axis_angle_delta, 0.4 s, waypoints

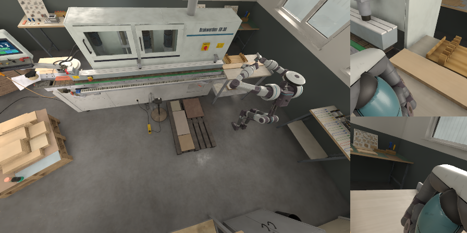R 977 -147 990, 48 0 -88, 71 -59 39, 0, tips 29 54 100, 26 59 153, 8 55 93. L 688 277 1064, 41 -37 -84, -57 -82 8, 0, tips 29 -54 100, 26 -60 154, 9 -55 93. Base. Camera -753 1813 2396, 43 -14 -89, -15 -99 9

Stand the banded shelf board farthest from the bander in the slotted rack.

right position: 4.0 0.5 -5.6; rotation: -0.89 -0.45 -0.06 1.5; thumb: 0.0 0.0 0.0; index: 0.0 0.1 0.0
left position: 0.1 -2.7 -1.1; rotation: 0.05 -1.00 0.01 2.5; thumb: 0.0 0.0 0.0; index: 0.0 0.1 0.0
base: 0.0 0.0 0.0
